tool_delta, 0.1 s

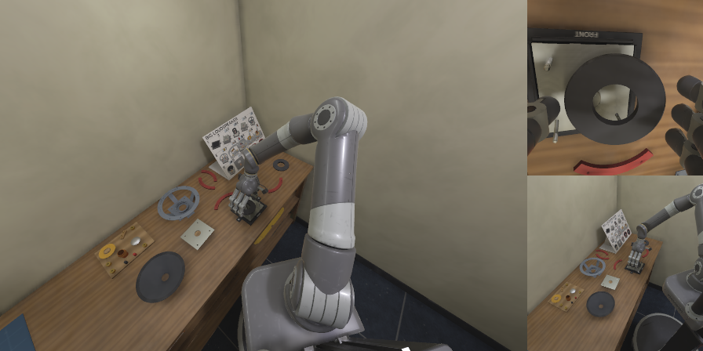R -90 784 494, -17 96 -22, -58 -28 -77, 112, tips 0 -68 177, 30 68 179, 0 68 179, -30 67 178. Base. Camera 865, 0 75 66, 100 0 0

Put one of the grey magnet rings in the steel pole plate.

R500500500500500500507t500495499i500503499m500502499r500504499 B500500500
